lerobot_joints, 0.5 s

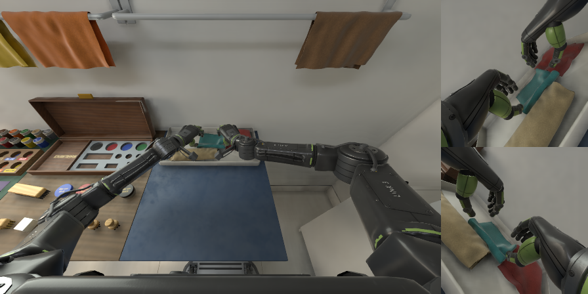R joints 70 27 -98 91 -1 -42 85, 605 -9 876, 47 17 -87, 78 39 49, 35, tips 15 22 124, 21 72 125, 4 72 125, -13 72 121, -27 74 110. L joints 39 36 -52 95 19 -34 31, 602 108 872, 46 -17 -87, -77 42 -48, 34, tips 15 -22 124, 21 -72 125, 4 -72 125, -12 -72 122, -27 -74 109. Torso joints 424. Base. Head 0 49. Camera 102 1 1390, 66 0 -75, 0 -100 0
{"right_j1.pos": 70.2, "right_j2.pos": 27.4, "right_j3.pos": -97.5, "right_j4.pos": 91.5, "right_j5.pos": -1.0, "right_j6.pos": -42.3, "right_j7.pos": 84.6, "right_grip.pos": 36, "right_thumb_x.pos": 14.9, "right_thumb_y.pos": 22.1, "right_thumb_z.pos": 124.0, "right_index_x.pos": 21.0, "right_index_y.pos": 71.9, "right_index_z.pos": 125.3, "right_middle_x.pos": 4.1, "right_middle_y.pos": 71.6, "right_middle_z.pos": 125.2, "right_ring_x.pos": -12.6, "right_ring_y.pos": 72.0, "right_ring_z.pos": 121.5, "right_little_x.pos": -27.5, "right_little_y.pos": 74.1, "right_little_z.pos": 109.5, "left_j1.pos": 38.9, "left_j2.pos": 35.8, "left_j3.pos": -52.3, "left_j4.pos": 95.5, "left_j5.pos": 19.4, "left_j6.pos": -34.0, "left_j7.pos": 31.1, "left_grip.pos": 36, "left_thumb_x.pos": 14.9, "left_thumb_y.pos": -22.1, "left_thumb_z.pos": 124.2, "left_index_x.pos": 20.7, "left_index_y.pos": -71.5, "left_index_z.pos": 125.2, "left_middle_x.pos": 4.3, "left_middle_y.pos": -71.6, "left_middle_z.pos": 125.3, "left_ring_x.pos": -12.4, "left_ring_y.pos": -72.2, "left_ring_z.pos": 121.6, "left_little_x.pos": -27.1, "left_little_y.pos": -74.2, "left_little_z.pos": 109.1, "t1.pos": 423.9, "forward.pos": 0.0, "left.pos": 0.0, "turn_left.pos": 0.0, "pan.pos": 0.1, "tilt.pos": 48.7}

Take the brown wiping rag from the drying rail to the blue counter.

{"right_j1.pos": 77.2, "right_j2.pos": 32.8, "right_j3.pos": -98.9, "right_j4.pos": 101.3, "right_j5.pos": 9.6, "right_j6.pos": -45.8, "right_j7.pos": 81.0, "right_grip.pos": 37, "right_thumb_x.pos": 14.8, "right_thumb_y.pos": 21.9, "right_thumb_z.pos": 124.0, "right_index_x.pos": 21.0, "right_index_y.pos": 72.2, "right_index_z.pos": 125.3, "right_middle_x.pos": 4.1, "right_middle_y.pos": 72.8, "right_middle_z.pos": 125.2, "right_ring_x.pos": -12.6, "right_ring_y.pos": 72.6, "right_ring_z.pos": 121.5, "right_little_x.pos": -27.5, "right_little_y.pos": 75.2, "right_little_z.pos": 109.5, "left_j1.pos": 42.4, "left_j2.pos": 42.3, "left_j3.pos": -52.0, "left_j4.pos": 104.2, "left_j5.pos": 27.8, "left_j6.pos": -41.4, "left_j7.pos": 31.3, "left_grip.pos": 38, "left_thumb_x.pos": 14.9, "left_thumb_y.pos": -21.3, "left_thumb_z.pos": 124.2, "left_index_x.pos": 20.7, "left_index_y.pos": -72.3, "left_index_z.pos": 125.2, "left_middle_x.pos": 4.3, "left_middle_y.pos": -72.1, "left_middle_z.pos": 125.2, "left_ring_x.pos": -12.4, "left_ring_y.pos": -72.6, "left_ring_z.pos": 121.6, "left_little_x.pos": -27.2, "left_little_y.pos": -74.7, "left_little_z.pos": 109.1, "t1.pos": 423.8, "forward.pos": 0.1, "left.pos": 0.0, "turn_left.pos": 0.0, "pan.pos": 0.1, "tilt.pos": 48.7}
